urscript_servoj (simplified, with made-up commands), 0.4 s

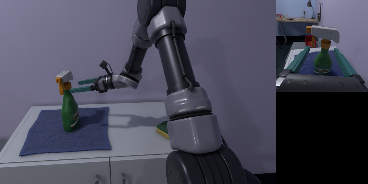R joints 73 39 5 108 -56 -73 -127, 652 -635 232, 97 -10 -23, -11 -99 -2, 80. Camera 344 260 639, 4 -90 -43, -100 -5 1
servoj([1.2732, 0.6768, 0.0871, 1.8833, -0.9691, -1.2684, -2.2104])
rq_move(0)

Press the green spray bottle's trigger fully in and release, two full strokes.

servoj([1.2854, 0.7071, 0.0950, 1.8623, -0.9822, -1.3154, -2.2197])
